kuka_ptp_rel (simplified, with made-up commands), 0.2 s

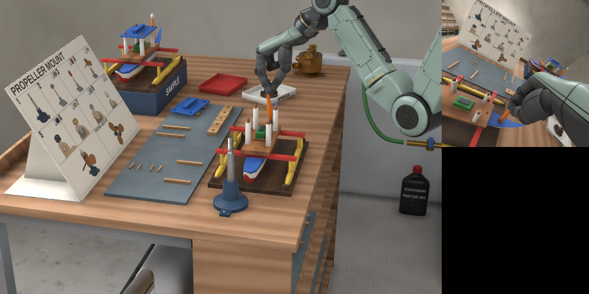R joints 22 14 119 17 -98 -14, 587 -119 166, 2 7 -100, 100 1 2, 0, tips 20 56 146, 31 62 149, 8 62 148, -13 52 68. Torso joints 676. Base. Camera -31 1499 804, 39 -82 -42, -91 -42 -1

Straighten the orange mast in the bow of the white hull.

PTP_REL {A1 -0.04, A2 -0.12, A3 -0.26, A4 -0.04, A5 0.36, A6 -0.08}
